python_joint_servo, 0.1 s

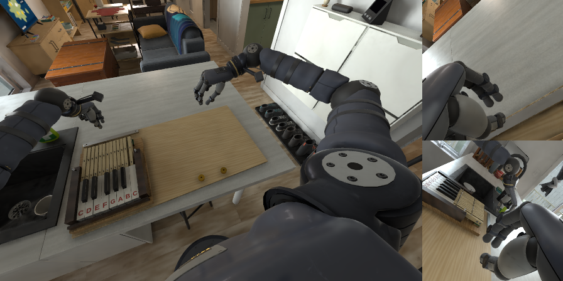R joints 63 71 -60 91 138 -63 -70, 520 -281 1132, 11 42 -90, 24 87 43, 14, tips 15 32 124, 24 61 125, 6 61 126, -10 40 66, -21 39 59. L joints 78 14 -78 50 59 -55 28, 756 95 1025, 0 0 -100, -98 19 0, 15, tips 15 -32 125, 24 -62 126, 6 -62 126, -10 -41 66, -21 -39 60. Torso joints 793. Base. Camera 113 -42 1498, 51 -34 -79, -55 -83 0
right.servo_j([1.094, 1.236, -1.051, 1.586, 2.408, -1.107, -1.218])
right.gripper.move(0.014)
right.move_thumb(0.015, 0.032, 0.124)
right.move_index(0.024, 0.061, 0.125)
right.move_middle(0.006, 0.061, 0.126)
right.move_ring(-0.010, 0.040, 0.066)
right.move_little(-0.021, 0.039, 0.059)
left.servo_j([1.363, 0.251, -1.368, 0.866, 1.030, -0.963, 0.496])
left.gripper.move(0.015)
left.move_thumb(0.015, -0.032, 0.125)
left.move_index(0.024, -0.062, 0.126)
left.move_middle(0.006, -0.062, 0.126)
left.move_ring(-0.010, -0.041, 0.066)
left.move_little(-0.021, -0.039, 0.060)
torso.move(0.793)
base.move(0.000, 0.000, 0.000)

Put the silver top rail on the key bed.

right.move_thumb(0.015, 0.032, 0.125)
right.move_index(0.023, 0.060, 0.125)
right.move_little(-0.021, 0.040, 0.059)
left.servo_j([1.362, 0.250, -1.368, 0.864, 1.029, -0.962, 0.497])
left.gripper.move(0.016)
left.move_thumb(0.015, -0.030, 0.125)
left.move_index(0.024, -0.065, 0.127)
left.move_middle(0.006, -0.060, 0.124)
